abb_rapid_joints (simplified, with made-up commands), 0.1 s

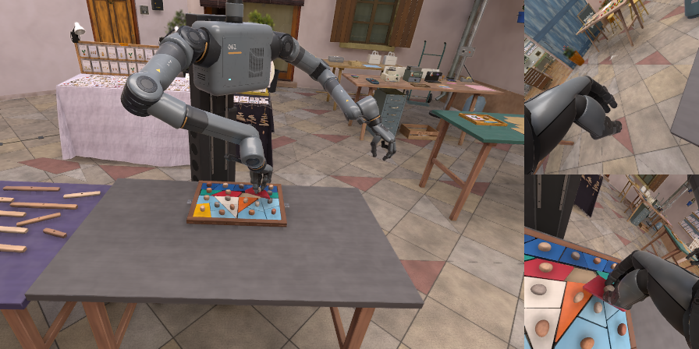R joints 44 63 -82 120 89 -43 -61, 344 -94 82, 0 0 -100, -40 92 0, 9, tips 17 33 124, 25 59 125, 6 58 125, -13 42 57. L joints -1 69 -25 106 29 -47 58, 532 439 151, 1 0 -100, -96 -28 -1, 27, tips 17 -25 123, 25 -68 125, 6 -69 125, -13 -40 67. Torso joints 707. Base. Camera 1042 -733 674, -64 60 -49, 66 75 6
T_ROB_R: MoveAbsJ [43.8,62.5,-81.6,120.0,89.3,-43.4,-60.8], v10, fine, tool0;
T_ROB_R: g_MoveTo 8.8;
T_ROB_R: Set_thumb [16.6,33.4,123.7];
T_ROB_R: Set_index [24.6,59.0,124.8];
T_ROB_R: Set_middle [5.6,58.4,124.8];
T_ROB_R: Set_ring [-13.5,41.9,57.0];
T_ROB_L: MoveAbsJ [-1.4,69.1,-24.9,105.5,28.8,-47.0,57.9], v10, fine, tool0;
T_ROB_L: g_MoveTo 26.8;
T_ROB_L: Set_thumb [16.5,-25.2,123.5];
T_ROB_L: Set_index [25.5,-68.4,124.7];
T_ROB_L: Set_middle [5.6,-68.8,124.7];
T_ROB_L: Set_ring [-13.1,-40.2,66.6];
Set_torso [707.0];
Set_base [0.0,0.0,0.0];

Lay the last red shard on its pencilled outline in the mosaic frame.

T_ROB_R: MoveAbsJ [45.4,59.2,-83.9,120.8,91.0,-50.9,-71.1], v300, fine, tool0;
T_ROB_R: g_MoveTo 0.0;
T_ROB_R: Set_thumb [18.5,49.4,118.7];
T_ROB_R: Set_index [23.6,51.2,122.5];
T_ROB_R: Set_middle [5.6,51.4,121.8];
T_ROB_R: Set_ring [-13.2,41.1,57.5];
T_ROB_L: Set_thumb [16.5,-24.9,123.5];
T_ROB_L: Set_index [25.4,-69.2,124.7];
T_ROB_L: Set_middle [5.6,-69.5,124.7];
T_ROB_L: Set_ring [-13.2,-40.2,66.1];
